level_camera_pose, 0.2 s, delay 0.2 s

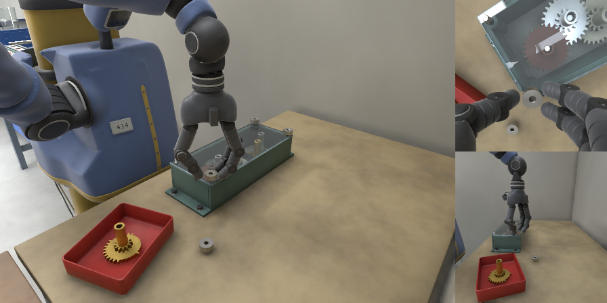R -36 356 569, 0 100 0, 96 1 27, 27, tips 0 -26 177, 15 23 178, -15 24 178. Base. Camera 1283, 0 48 88, 100 0 0
R491589392500600500596501527027t500500500i500500500m500500500 B500500500

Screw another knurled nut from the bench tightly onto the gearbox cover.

R491589392499600500551501586029t500499500i500502500m500501500
